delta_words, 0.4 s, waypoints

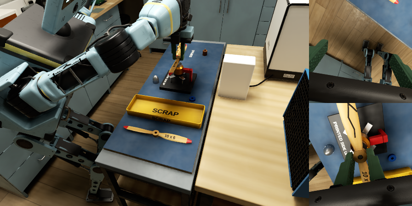R 62 429 756, 1 100 0, 94 0 -35, 23. L -40 304 1051, 0 100 0, 2 0 -100, 110. Base. Camera 577, -6 67 74, 100 9 0

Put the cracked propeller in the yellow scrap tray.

R left 7 up 37 near 19 cw 9 close 23 L right 0
